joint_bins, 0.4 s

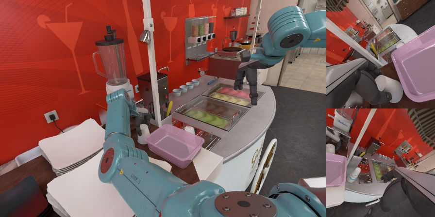R joints 116 6 -89 89 -102 90 -97, 462 45 274, 0 0 -100, 100 0 0, 96, tips 15 -12 123, 21 106 124, 4 106 125. L joints 63 37 -28 49 63 -72 -33, 618 405 60, 0 0 -100, -90 43 0, 41, tips 15 -16 124, 21 -72 125, 4 -72 125. Torso joints 488. Camera -50 311 521, 88 0 -48, -4 -100 -7

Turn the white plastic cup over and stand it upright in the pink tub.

122 135 139 122 131 114 129 234 128 135 129 128 122 129 128 124 128 144 132 124 135 128 111 138 71 128 128 128 128 128 128 128 128 128 129
